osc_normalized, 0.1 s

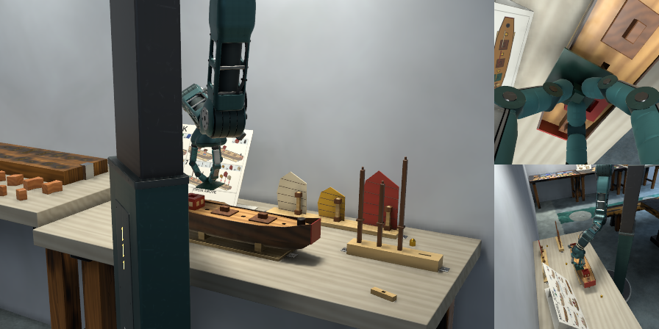R 166 374 910, 1 0 -100, -82 -57 -1, 12, tips 0 -13 151, 13 7 152, -13 7 152. Base. Camera -472 -1278 1377, 40 88 -24, 91 -41 0

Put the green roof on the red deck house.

[-0.081, 0.006, -0.004, 0.000, 0.001, 0.009, 1.00, 0.000, 0.000, 0.000, 0.000, 0.000, 0.000, 0.000, 0.000, 0.000, 0.000, 0.000, 0.000]
